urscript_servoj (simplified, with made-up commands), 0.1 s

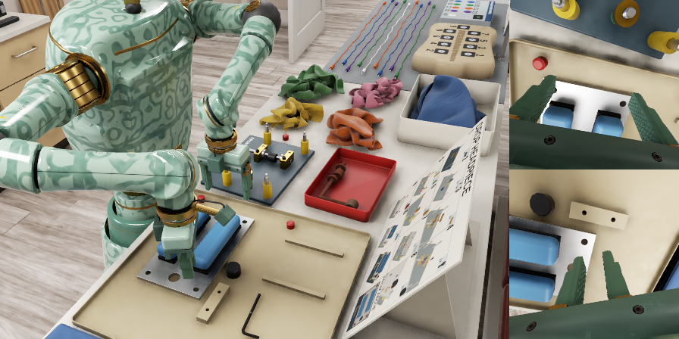R joints 126 72 -122 107 -115 95 -23, 468 -405 95, 1 -1 -100, 45 -89 1, 22. L joints 116 -17 -112 81 -95 82 -22, 402 -140 67, -1 2 -100, 100 1 -1, 90. Torso joints 240. Base. Camera 881 -895 737, -39 72 -57, 90 44 -6
right: servoj([2.2075, 1.2605, -2.1260, 1.8681, -2.0041, 1.6636, -0.3985])
right: rq_move(203)
left: servoj([2.0236, -0.2912, -1.9474, 1.4100, -1.6518, 1.4241, -0.3783])
left: rq_move(45)
set_torso([0.240])
set_base([0.000, 0.000, 0.0000])

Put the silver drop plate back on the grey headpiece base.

right: servoj([2.2481, 1.3460, -2.1585, 1.9550, -2.0535, 1.6921, -0.8327])
set_base([0.000, 0.000, -0.0001])
